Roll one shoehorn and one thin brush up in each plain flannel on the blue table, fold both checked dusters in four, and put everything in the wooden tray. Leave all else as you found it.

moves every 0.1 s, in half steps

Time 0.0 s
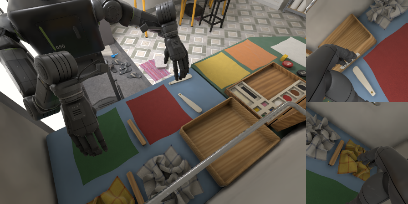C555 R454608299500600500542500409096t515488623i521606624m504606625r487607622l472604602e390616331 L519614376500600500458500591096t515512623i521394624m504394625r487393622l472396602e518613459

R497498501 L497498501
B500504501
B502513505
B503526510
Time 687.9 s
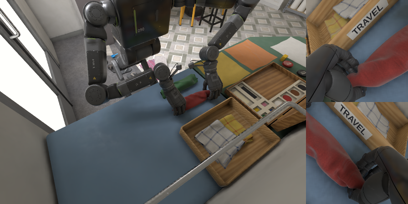C555 R527661355500600500567500426023t516531623i521568624m504570625r487567622l473569609e435631356 L571661376500600500465499594022t515469623i521432625m504433624r487434621l472432609e610576450

Rm500497500r500498500l500497500 Li500504499m500504500r500503500l500503500
Rt500503500i500496500r500497500 Lt500497500i500503500r500503500
Rt500503500i500496500m500497500r500497500l500497500 Lt500497500i500504500m500503500r500504500l500503500
Rt500503499i500496499m500497499r500497500l500497500 Lt500497500i500504500m500503500l500503500
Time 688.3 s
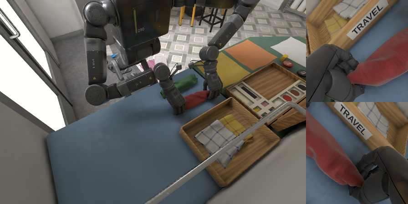C555 R527661355500600500567500426015t516535622i521564625m504567625r487564622l473566609e435631356 L571662376500600500465499594014t516465622i521436625m504437624r487437621l472435609e610576450

Rt500503499m500497499r500497500l500497500 Lt500496499m500503500r500503500l500503500
Rt500503499i500497499m500497499r500497500l500497500 Lt500496499i500504499m500503500r500503500l500503500
Rm500498500 Lt500496499i500504499m500503500r500503500l500503500
hold
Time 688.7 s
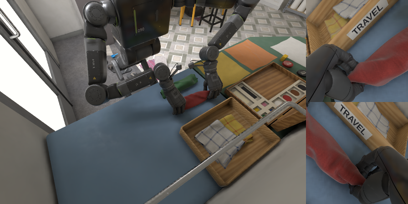C555 R527661355500600500567500426010t516538621i521561624m504564624r487561622l473563609e435631356 L571661376500600500465499594008t516462622i521439624m504440625r487441622l472439609e610576450

Rr500499500l500499500 Lt500497500m500502500r500502500l500502500
Rt500502500i500499500m500499500 Li500503500m500502500
Rr500499500l500499500 Lt501497499r500502500l500502500
Lt501496499i500504500m500502500r500502500
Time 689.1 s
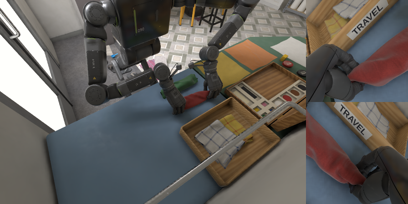C555 R527661355500600500567500426008t516539621i520560624m504563624r487560622l473562609e435631356 L571661376500600500465499594004t515461622i521441624m504442625r487443622l472441609e610575450

Rt499502500i500498500m500498500r500499500l500499500 Lm500503499r500502500l500502500
R500494500r500499500l500499500 L499494502498500499500t500496499r500502500
R500486500498500499500 L499486502t500495499i500504499r500502500l500502500
R500478500496500499500t500503500i500497500m500498500r500498500l500498500 L499478502497500497500
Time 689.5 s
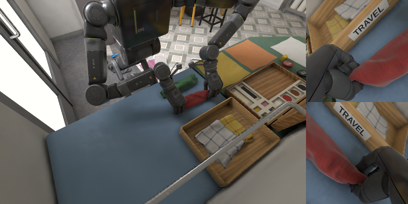C555 R527661355500600500567500426005t516540622i520559624m505561624r487559622l473561609e435631355 L571660376500600500465500594001t516460622i521442625m504444624r487446622l472443609e610575450

R498472499495500496500 L499472502495500496500m500502500
R499470497493500496500t500503499m500498500r500498500l500498500 L497470501493500496500i499504499r500501500l501501500
R499470496491500495500t500503499i500497499m500498500r500498500l500498500 L497470503493500496500t500495499m500503500
R499470496489500494500t500503499m500498500r500498500l500498500 L497470501489500494500t500494498m500503499r500501500l500502500
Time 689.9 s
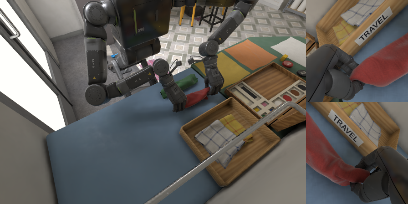C555 R528654354503600494567493426002t516542622i521557624m505559624r487556622l473558609e436629354 L571654376503600495465506593001t515459623i521443625m504444625r487447622l473445609e611574452

R499470496488500492500e497488490 L497470501487500494500i500504499m500503499r500501500
R500470494488500492500i500497499e496488492 L497470501488500492500i500505499m500504499r500502500
R501470492488500492500t500503499m500499500r500499500l500499500 L497470501488500492500
R500472494486500493500i500496499 L496472501486500491500t501493498i500505498
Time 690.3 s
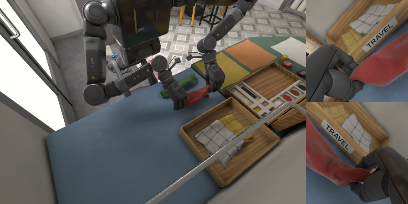C555 R529648352509598485567483427001t516542622i521557624m505558625r487555622l473557609e435628353 L571648375509599486465517592000t515460623i521444625m504445625r487449622l472446609e612573455

R500472494486500493500 L497472501486500491500l500501500e501498504
R502474494488500492500 L498474499486500493500e501496504
R502476494488500492500t500504499m500498499 L499474497487500494500
R502480494489500494500 L497480497489500494500m500504498
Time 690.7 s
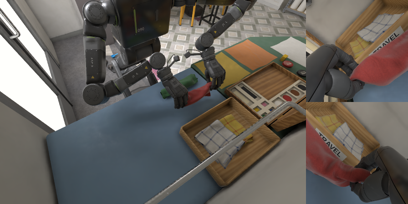C555 R529644351514596477566474429001t516542622i521557624m505558625r487554622l473556609e435627352 L571644375514596477466526590000t516459623i521444625m504445626r487449622l472447609e612573456

R499486496491500495500r500499500 L499484497493500496500
R499490497i500496499l500499500 L498490499497500497500
hold
hold
hold
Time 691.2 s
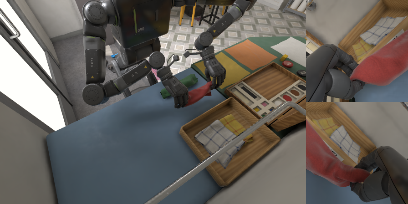C555 R530642350516595474565470430000t516542622i521557625m504557624r487553622l473555609e435627352 L571642374516595474467530590000t516459623i521444625m504445625r487449622l472447609e612573456

hold
Ri500495499
hold
Rt500505499
Rm500498500r500499500l499499500
L499498502498500499500
Rt501506498i499495498m500497500
Ri499494498r500499500l500499500
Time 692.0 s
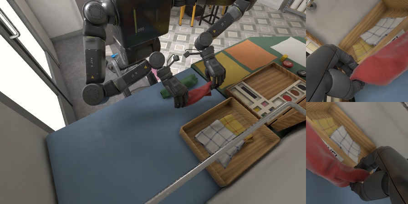C555 R530642350516595474565470430000t516542623i521557625m504557625r487553622l472555609e435627352 L571642374516595473467531589000t516459623i521444625m504445625r487449622l472447609e612573456

Rr500499500
hold
Rt501507498m500497499r500499500l500499500
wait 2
Ri500493498
hold
Rr500499500l500499500
hold
Rm500497499
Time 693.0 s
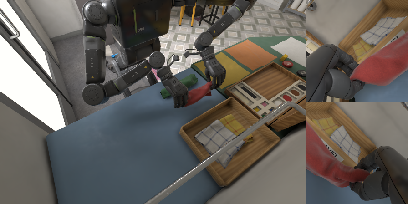C555 R530642350516595474565470430000t516542623i522556626m504556625r487550622l472552609e435627352 L571642374516595474467531589000t516459623i521444625m504445625r487449622l472447609e612573456

hold
hold
Rt500508497
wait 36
R503490491496500499500 L503488491496500499500
R510480482493500496500 L508480482493500496500
R516474472489500494500 L514474471490500492500
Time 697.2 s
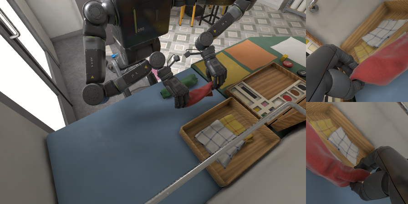C555 R530641348517595472565468431000t515542623i522556626m504556625r487550622l472552609e435626352 L572641373517595472467532589000t516459623i521444625m504445625r487449622l472447609e612573456

R519472464489500494500 L518472466488500492500
R522478459490500492500 L522476461487500494500e497492490
R522486459490500492500 L522484459489500494500
R522492459489500494500e503488491 L523490457489500494500
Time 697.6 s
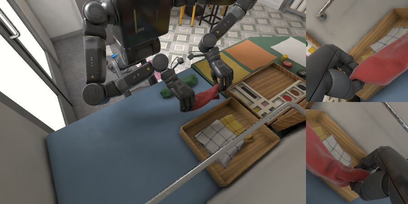C555 R536636339522591465563460434000t515542623i522556626m504556625r487550622l472552609e437624350 L577636364522591464469541586000t516459623i521444625m504445625r487449622l472447609e611572454

R523492457489500494500e505488491 L523492457491500495500
R524494455491500495500e506492494 L524494455491500495500
R524494455491500495500e508494494 L524496455491500495500
R526496454491500495500 L524496455491500495500
